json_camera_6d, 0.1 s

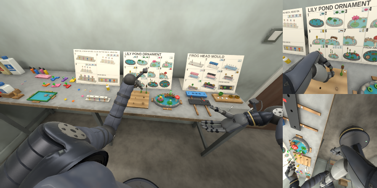R 341 113 500, -92 -23 32, 0 81 59, 96, tips 15 -12 123, 21 106 124, 4 106 125, -13 107 122, -28 104 102. L -3 -51 754, 46 51 73, 40 62 -68, 0, tips 15 -35 124, 16 -55 126, 7 -44 68, -9 -40 60, -21 -40 54. Base. Head 35 42. Camera 547, 0 -74 -67
{"right": {"position": [0.341, 0.113, 0.500], "rotation": [0.391, -0.538, 0.747, -0.003, 0.811, 0.586], "gripper": 0.096, "thumb": [0.015, -0.012, 0.123], "index": [0.021, 0.106, 0.124], "middle": [0.004, 0.106, 0.125], "ring": [-0.013, 0.107, 0.122], "little": [-0.028, 0.104, 0.102]}, "left": {"position": [-0.003, -0.051, 0.754], "rotation": [0.795, -0.601, -0.082, 0.398, 0.618, -0.678], "gripper": 0.000, "thumb": [0.015, -0.035, 0.124], "index": [0.016, -0.055, 0.126], "middle": [0.007, -0.044, 0.068], "ring": [-0.009, -0.040, 0.060], "little": [-0.021, -0.040, 0.054]}, "base": [0.000, 0.000, 0.000], "head": [0.611, 0.734]}

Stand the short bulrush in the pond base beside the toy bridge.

{"right": {"position": [0.341, 0.113, 0.499], "rotation": [0.391, -0.538, 0.747, -0.003, 0.810, 0.586], "gripper": 0.096, "thumb": [0.015, -0.012, 0.123], "index": [0.021, 0.106, 0.124], "middle": [0.004, 0.106, 0.125], "ring": [-0.013, 0.107, 0.122], "little": [-0.028, 0.104, 0.102]}, "left": {"position": [0.026, -0.041, 0.726], "rotation": [0.795, -0.602, -0.081, 0.398, 0.617, -0.678], "gripper": 0.000, "thumb": [0.016, -0.043, 0.122], "index": [0.017, -0.046, 0.123], "middle": [0.007, -0.044, 0.065], "ring": [-0.010, -0.041, 0.058], "little": [-0.021, -0.041, 0.052]}, "base": [0.000, 0.000, 0.000], "head": [0.611, 0.734]}
